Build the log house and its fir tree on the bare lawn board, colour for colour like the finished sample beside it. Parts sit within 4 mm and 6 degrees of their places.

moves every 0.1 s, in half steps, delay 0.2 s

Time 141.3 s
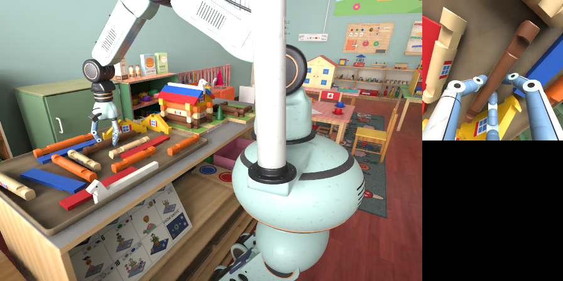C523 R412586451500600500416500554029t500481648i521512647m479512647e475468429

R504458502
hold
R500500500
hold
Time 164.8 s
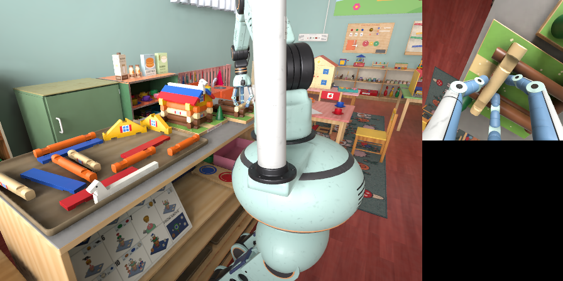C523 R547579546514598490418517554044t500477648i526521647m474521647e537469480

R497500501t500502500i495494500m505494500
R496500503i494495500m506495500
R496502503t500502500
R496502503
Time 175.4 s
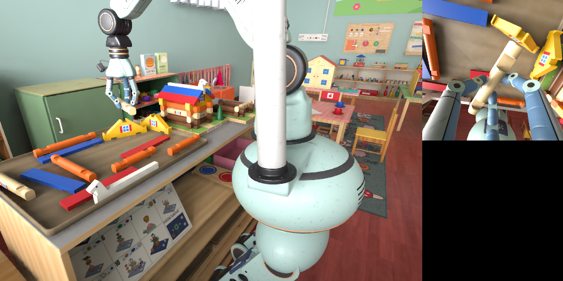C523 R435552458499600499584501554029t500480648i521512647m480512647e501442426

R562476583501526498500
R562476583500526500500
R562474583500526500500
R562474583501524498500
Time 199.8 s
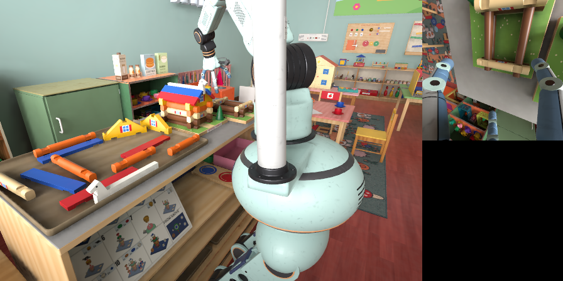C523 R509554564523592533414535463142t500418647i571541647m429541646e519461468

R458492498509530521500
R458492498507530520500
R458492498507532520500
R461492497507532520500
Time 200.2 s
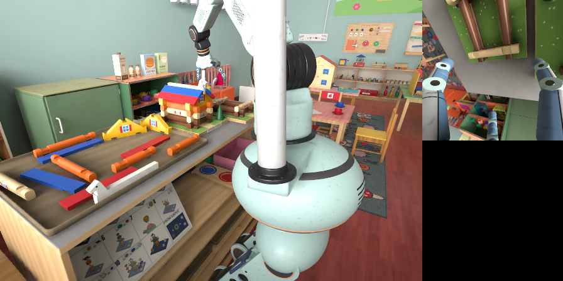C523 R498552564516592535402520491142t500418647i571541647m429541646e516460467

R459492496506530522500
R460492499506530522500
R458492498506532522500
R458492498505532521500
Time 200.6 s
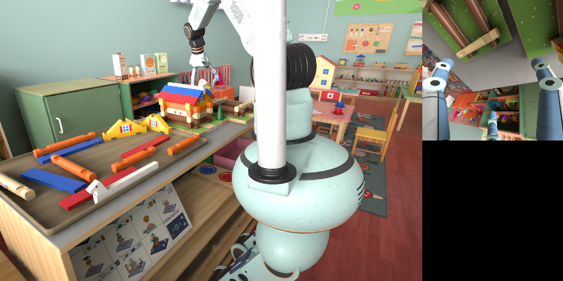C523 R490551563510593536401506513142t500418647i571541647m429541646e514460465

R458492498505532521500
R458492498504530522500
R460492499504530522500
R460492499502532522500
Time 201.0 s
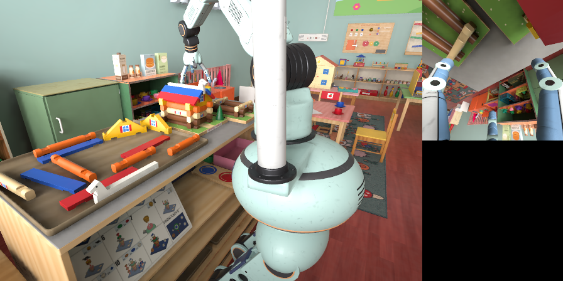C523 R480549563503592538409487539142t500418647i571541647m429541646e512460465

R458492498502530522500
R458492498502530522500
R459492496502530522500
R460492499502530522500
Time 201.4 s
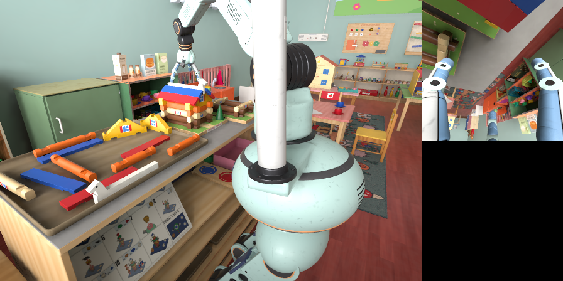C523 R471547562498592539422474557142t500418647i571541647m429541646e510461464

R460492499501530523500
R458492498499530522500
R458490498499532522500
R460492499499530522500
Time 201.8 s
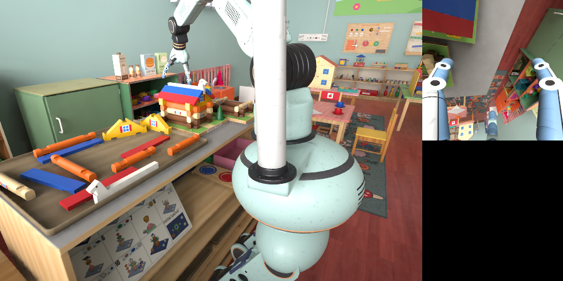C523 R462545562492591541443462573142t500418647i571541647m429541646e507462463

R459494496498530524500
R458492498498530524500
R460492499497530523500
R460492499497530523500
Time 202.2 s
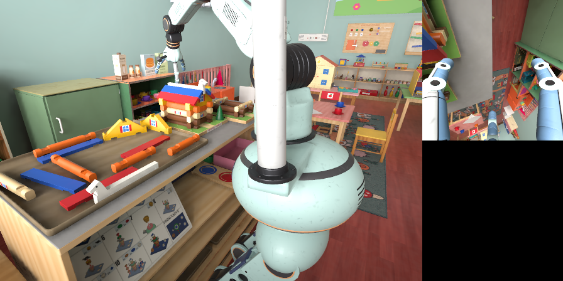C523 R451543561485589543473455585142t500418647i571541647m429541646e505463463

R458492498497528523500
R456492497497530523500
R460492499497530523500
R460494499494528524500
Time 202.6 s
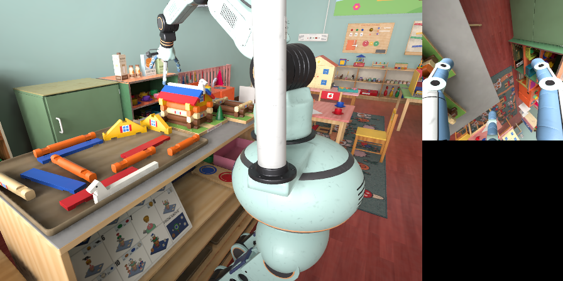C523 R443542561480588544497455589142t500418647i571541647m429541646e502465463

R458494498494528524500
R459496496494528524500
R458496498494528524500
R458498498494528524500
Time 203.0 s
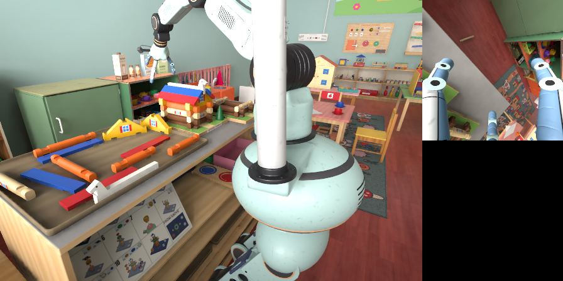C523 R433540560473585545528462588142t500418647i571541647m429541646e500468463

R454500498493528526500
R456500497492526523500
R473502499495516513500
R491502500
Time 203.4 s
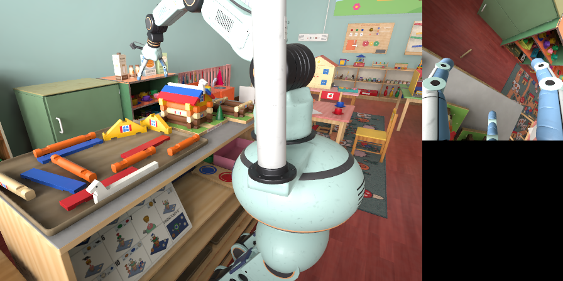C523 R424540560469583546550473582142t500418647i571541647m429541646e496472463

hold
hold
R467508498496512512500
R437522498492522519500
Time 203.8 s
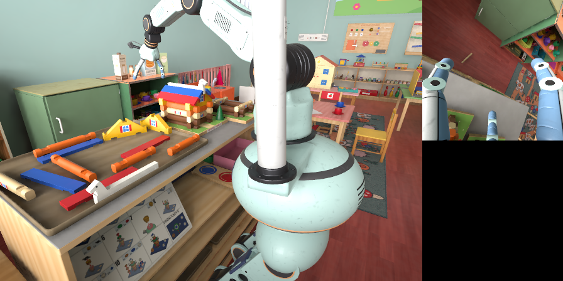C523 R423540560468583547552474582142t500418647i571541647m429541646e496472463

R437550498495516513500
R454566498498508508500
R476554498
R494532499
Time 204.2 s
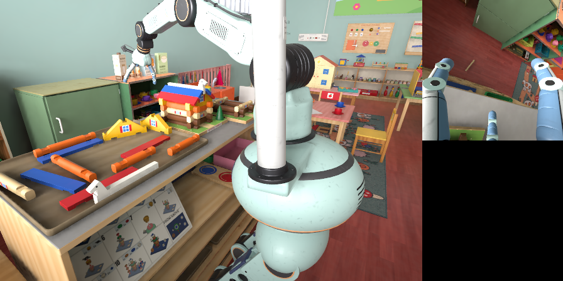C523 R411550559465581547563483576142t500418647i571541647m429541646e489484465

R500518500
R500512500
hold
R500502500
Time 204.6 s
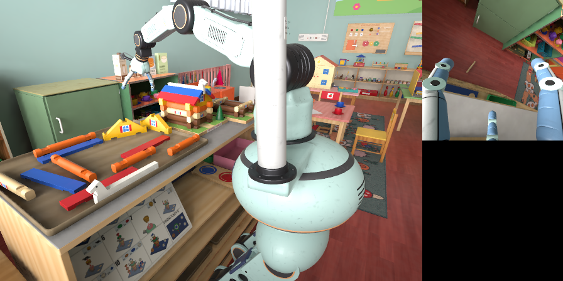C523 R410555559465581547564484575142t500418647i571541647m429541646e488486465

hold
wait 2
R509496487
R521488470501496498500
R533478452502490492500
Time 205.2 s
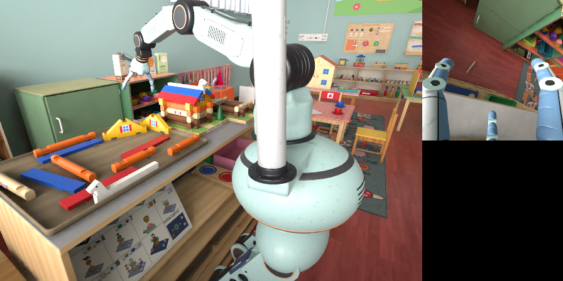C523 R410555559465581547564484575142t500418647i571541647m429541646e489484465

R539474439501482485500
R539474439502476480500
R537478445502472479500
R533480452502470479500
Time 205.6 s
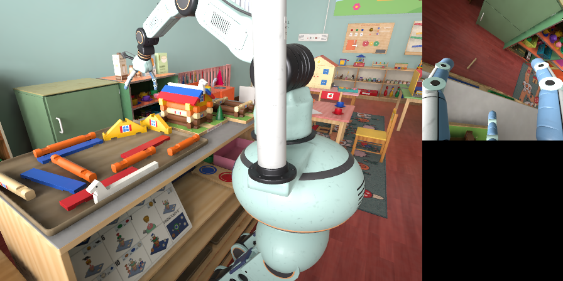C523 R418550546467583545552476582142t500418647i571541647m429541646e494467457

R532480454501470478500
R532480454500470479500
R531480455500470479500
R529480454500470479500
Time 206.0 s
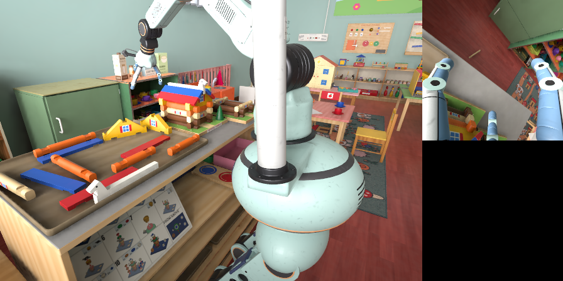C523 R425546537470587540530469590142t500418647i571541647m429541646e498458451

R528480456501470482500
R529480454501468482500
R529482454499468481500
R529482454498468483500
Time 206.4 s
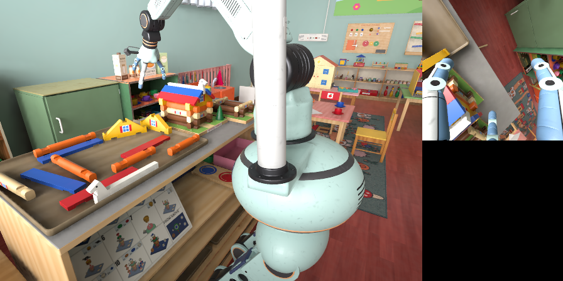C523 R432542527474590534504465594142t500418647i571541647m429541646e503450445

R529480454500468484500
R531480455500468484500
R531480455498468483500
R531482455497468485500
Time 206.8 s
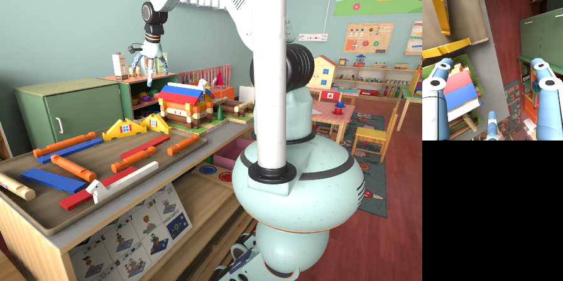C523 R438537516478593529476466591142t500418647i571541647m429541646e508444439

R529482454497468485500
R529480454497468485500
R529480454496468486500
R531482455496466486500
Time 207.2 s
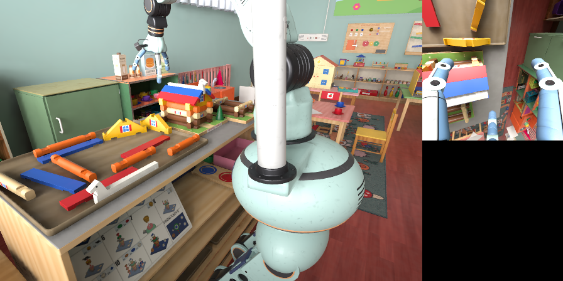C523 R446533505484596522448473581142t500418647i571541647m429541646e512439433

R531482455496466486500
R529480454495466488500
R529480454495466488500
R528482456494468490500
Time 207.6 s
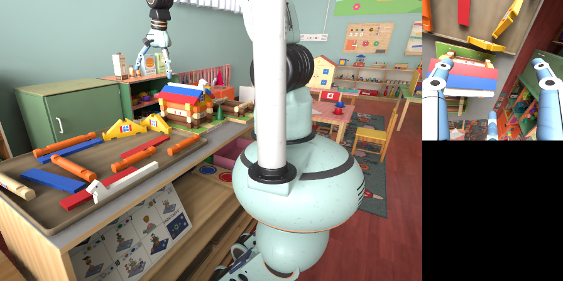C523 R453528494488598516426481564142t500418647i571541647m429541646e518434427

R529482454494466490500
R531482455494466490500
R531482455494466490500
R529482454494466490500
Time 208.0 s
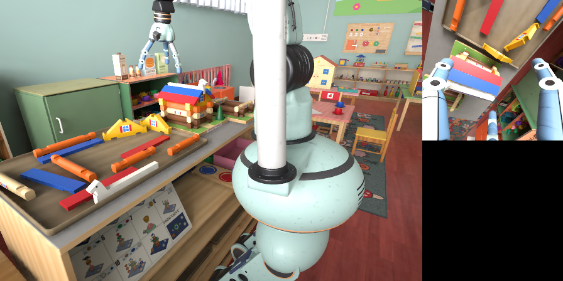C523 R459525485492599510412488546142t500418647i571541647m429541646e523431421

R530482453491466491500
R536482447490466493500
R539482439492468493500
R545490433494476494500
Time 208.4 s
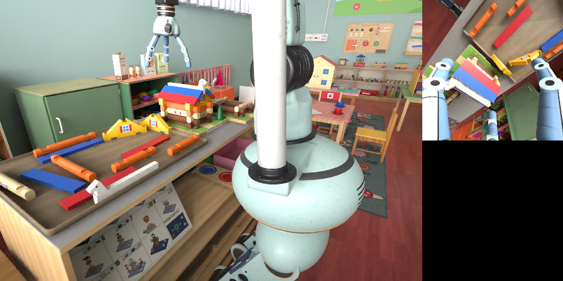C523 R467520473497600503402497519142t500418647i571541647m429541646e529428415

R543502437496486495500
R525512461
R508520489
R500518500
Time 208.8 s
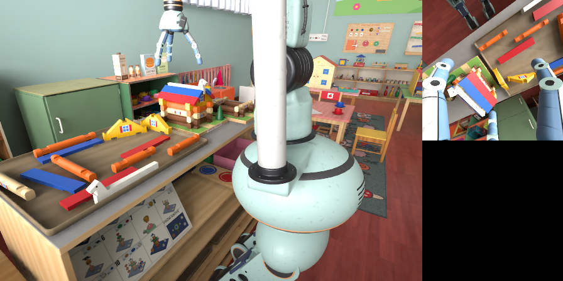C523 R476520461500600500400500506142t500418647i571541647m429541646e537426408

R499512502500500500500
R500506500
hold
hold
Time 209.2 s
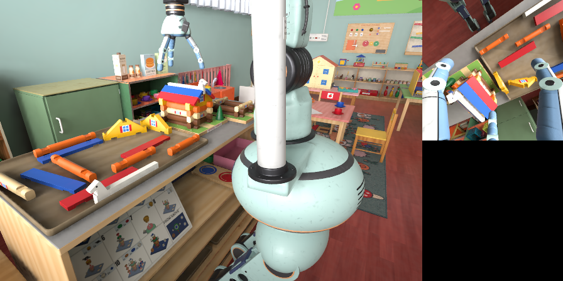C523 R476523461500600500400500506142t500418647i571541647m429541646e537426408

hold
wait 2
B500499497
B500497490
B500495483
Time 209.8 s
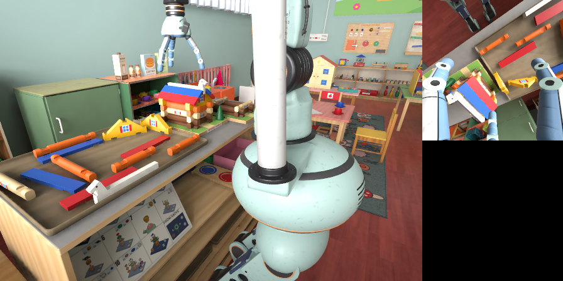C523 R476523461500600500400500507142t500418647i571541647m429541646e537426409

B500493477
B500490470
B500488464
B500487458
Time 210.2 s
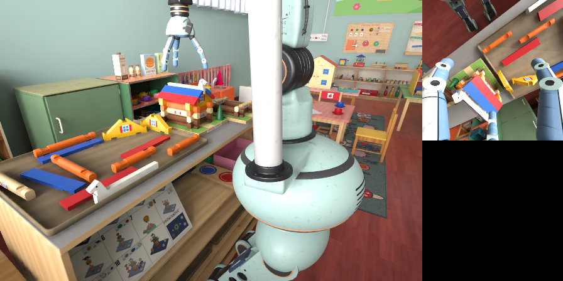C523 R480523467500600500401500512142t500418647i571541647m429541646e539426412

B500485452
B499483447
B499481441
B499480436
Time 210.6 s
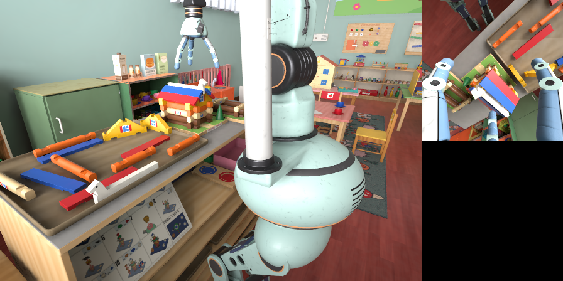C523 R495523481500600500404500528142t500418647i571541647m429541646e544426417

B499479433
B499478429
B499477426
B499476423
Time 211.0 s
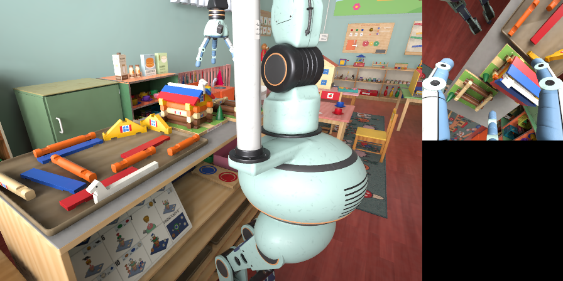C523 R515523495500600500410500544142t500418647i571541647m429541646e552426424

B499475421
B499474419
B499474418
B498474417
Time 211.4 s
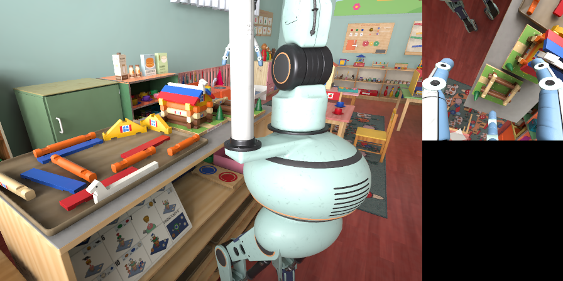C523 R544523508500600500424500565142t500418647i571541647m429541646e564426430

B498474417
B499474416
B499475418
B499475420
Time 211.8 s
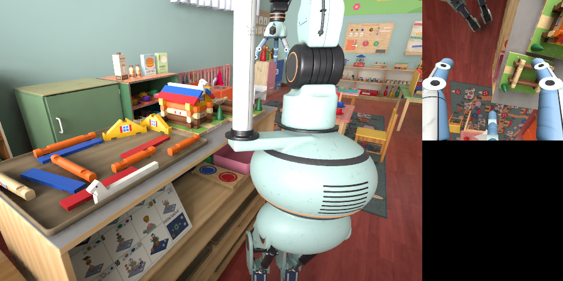C523 R578523513500600500442500582142t500418647i571541647m429541646e577426433

B499476424
B499476426
B499477428
B499479432
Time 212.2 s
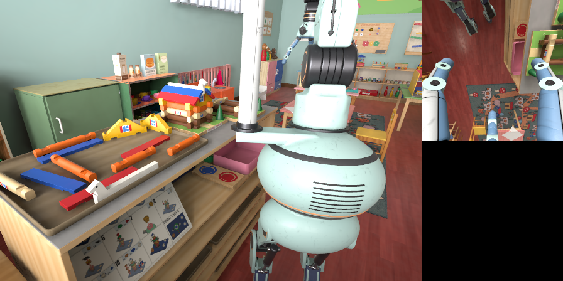C523 R614523509500600500467500594142t500418647i571541647m429541646e590426432

B499480437
B499481441
B499483446
B500485451
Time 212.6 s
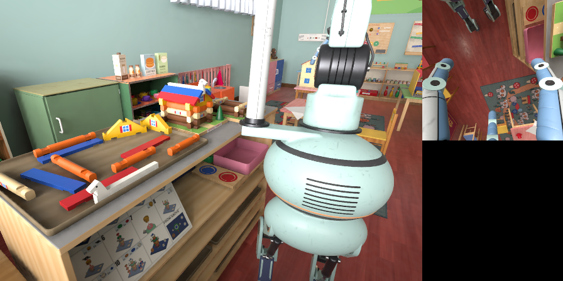C523 R636523501500600500484500599142t500418647i571541647m429541646e600426430

B500487457
B500489463
B500490470
B500492476
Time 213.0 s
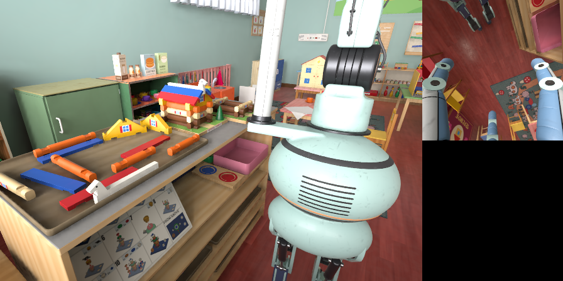C523 R653523492500600500498500600142t500418647i571541647m429541646e606426427

B500495483
B500497490
hold
B504500500
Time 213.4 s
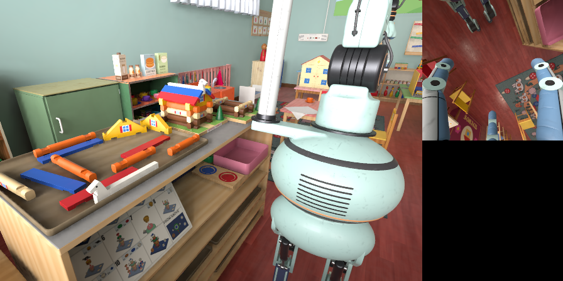C523 R660523487500600500505500600142t500418647i571541647m429541646e609426425

B511501501
B519501500
B526501500
B534501501
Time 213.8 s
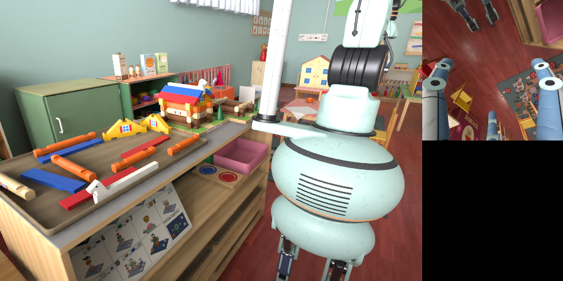C523 R662523490500600500505500600142t500418647i571541647m429541646e611426429

B540501501
B545501501
R501502503 B551501501
B555502501
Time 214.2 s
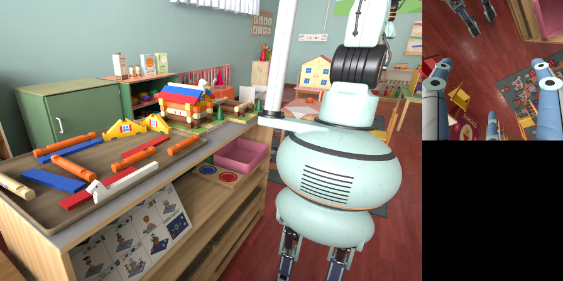C523 R669523503500600500505500600142t500418647i571541647m429541646e620426443

B560502501
B563503502
B567503502
B569502502
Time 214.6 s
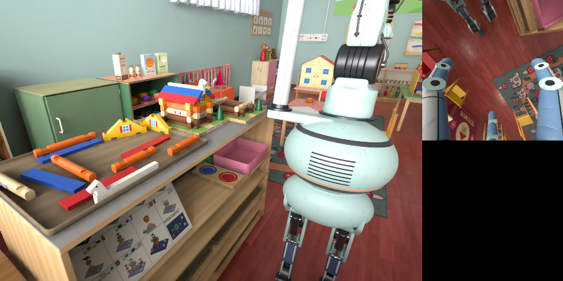C523 R682523525500600500504500600142t500418647i571541647m429541646e633426466

B570502502
B572503502
B572503501
B570502501
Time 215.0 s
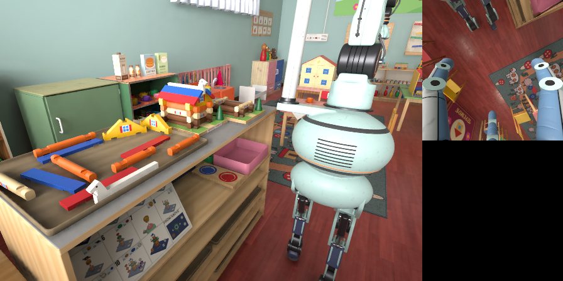C523 R697523552500600500504500600142t500418647i571541647m429541646e648426493

B567502502
B565502502
B562502501
B558502501
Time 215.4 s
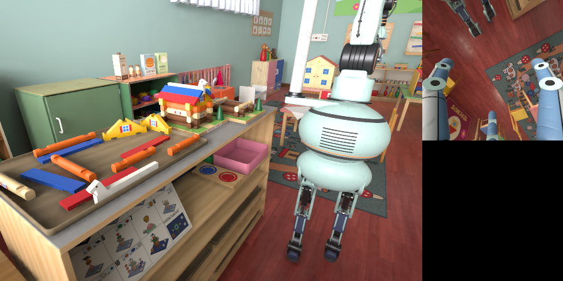C523 R712523579500600500503500600142t500418647i571541647m429541646e663426519

B554502501
B549502501
B543502501
B537502501
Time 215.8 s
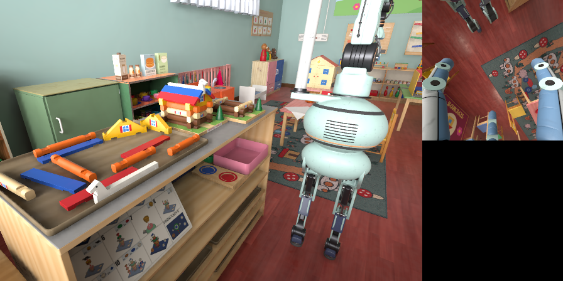C523 R725523603500600500503500600142t500418647i571541647m429541646e675426540

B530501501
B523501501
B516500501
B509500500
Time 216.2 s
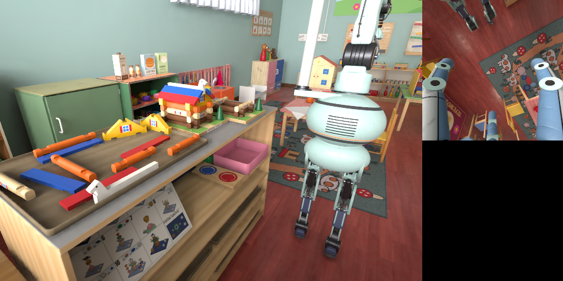C523 R731523615500600500503500600142t500418647i571541647m429541646e682426552

hold
hold
hold
hold
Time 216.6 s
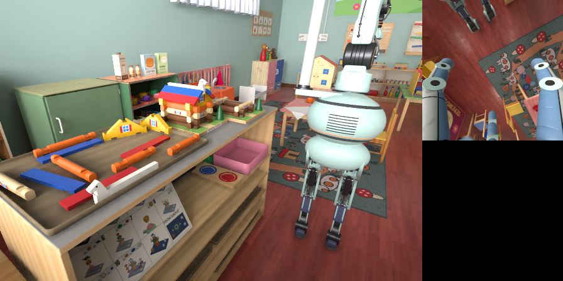C523 R733523618500600500503500600142t500418647i571541647m429541646e683426554

hold
hold
hold
hold
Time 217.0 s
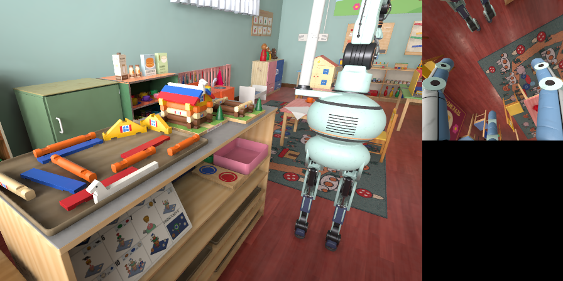C523 R733523617500600500503500600142t500418647i571541647m429541646e683426554

B502500503
B506500509
B511500517
B516500524
B521500530
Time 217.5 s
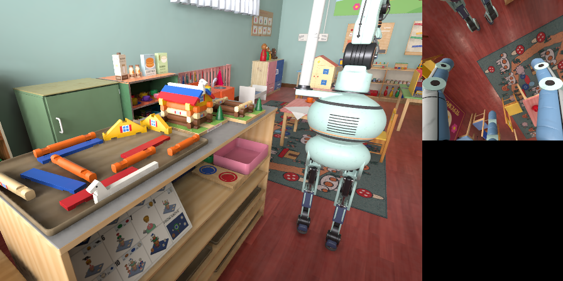C523 R732523621500600500500500600142t500418647i571541647m429541646e684426557

B525500536
B529500543
B533500549
B536500555
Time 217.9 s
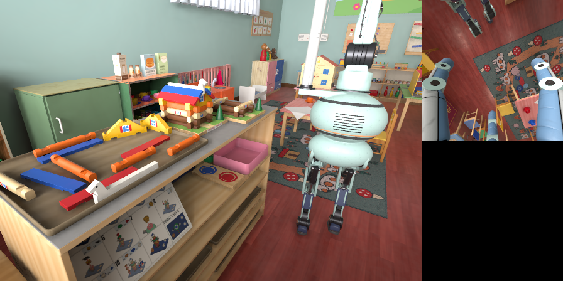C523 R728523638500600500487500599142t500418647i571541647m429541646e688426566

B540501560
B543501565
B546502569
B548502572
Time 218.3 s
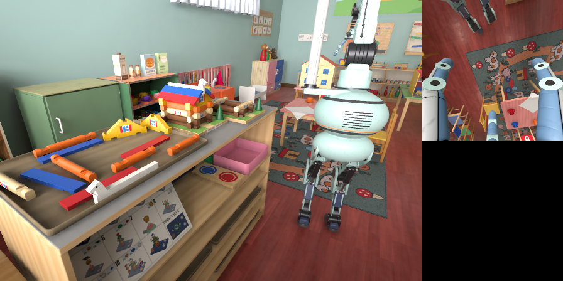C523 R721523658500600500471500596142t500418647i571541647m429541646e693426583

B551502576
B553502579
B553502579
B554502581
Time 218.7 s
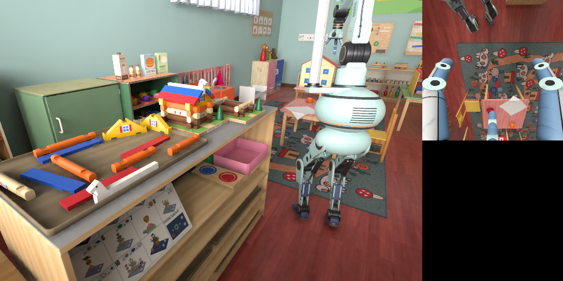C523 R704523685500600500450500587142t500418647i571541647m429541646e695426605

B555502582
B556503584
B555503582
B555502582
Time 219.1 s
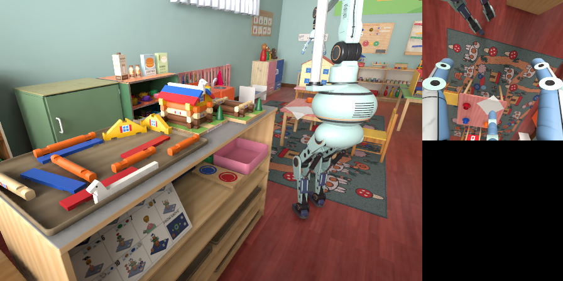C523 R680523709500600500430500571142t500418647i571541647m429541646e690426629

B554502580
B551502577
B549502575
B548502573
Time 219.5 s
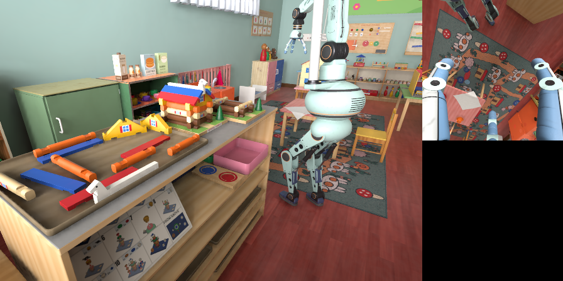C523 R647523727500600500413500549142t500418647i571541647m429541646e680426651

B546501568
B543501563
B539501558
B535501553
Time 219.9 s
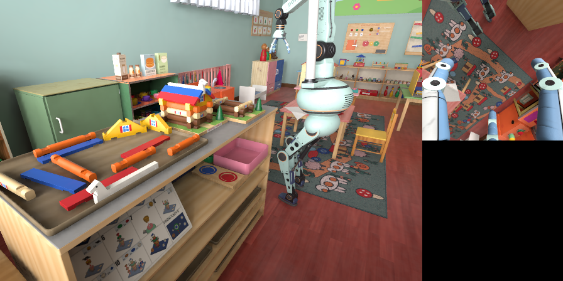C523 R620523734500600500405500531142t500418647i571541647m429541646e668426667

B532500548
B528500542
B523500535
B519500529
